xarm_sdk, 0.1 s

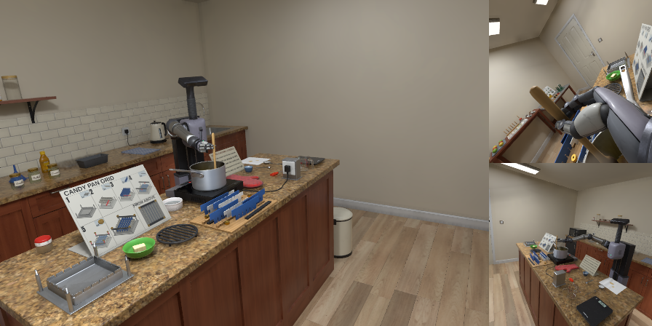R 800 -274 295, 86 51 -6, 51 -86 -4, 10, tips 13 23 105, 20 45 105, 7 46 104, -9 37 46. Base. Camera 2353 -1129 657, -80 54 -26, 58 81 -8
arm.set_servo_cartesian([799.5, -273.5, 294.6, -146.6, -86.2, -2.9])
arm.set_gripper_position(104)
arm.move_thumb(13.3, 22.9, 105.0)
arm.move_index(19.6, 45.1, 104.9)
arm.move_middle(6.9, 45.6, 104.4)
arm.move_ring(-8.5, 36.7, 46.5)
base.move(0.0, 0.0, 0.0)

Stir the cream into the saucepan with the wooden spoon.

arm.set_servo_cartesian([769.8, -223.9, 295.2, -145.9, -86.3, -3.9])
arm.set_gripper_position(0)
arm.move_thumb(16.3, 52.9, 93.0)
arm.move_index(17.1, 33.4, 99.6)
arm.move_middle(4.2, 32.8, 97.3)
arm.move_ring(-8.5, 36.7, 46.4)
base.move(0.0, -0.2, 0.0)
